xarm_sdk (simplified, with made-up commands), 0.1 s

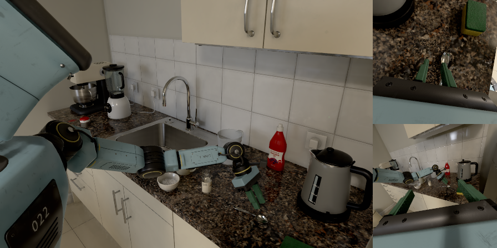R 390 -53 322, 22 97 -7, 97 -22 4, 110. L 594 435 46, 43 -35 -83, -63 -77 0, 30. Camera 375 -333 679, -4 92 -39, 100 4 -3
right.set_servo_cartesian([389.6, -52.5, 322.0, 152.6, -85.5, 104.6])
right.set_gripper_position(850)
left.set_servo_cartesian([593.7, 434.5, 45.9, -179.7, -33.6, -39.4])
left.set_gripper_position(232)

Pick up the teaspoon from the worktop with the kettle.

left.set_servo_cartesian([586.5, 435.5, 44.9, -179.7, -33.6, -39.3])
